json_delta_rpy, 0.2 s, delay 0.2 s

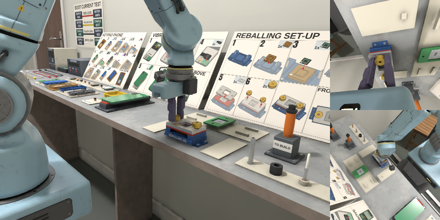R 420 -130 53, 1 0 -100, 100 6 1, 20. Camera -29 -548 237, 66 70 -27, 73 -69 2

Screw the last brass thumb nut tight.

{"arm": {"position": {"x": -2.6, "y": -3.2, "z": 0.0}, "rotation": {"roll": 0.4, "pitch": 0.0, "yaw": -23.3}, "grip": 0.00}}
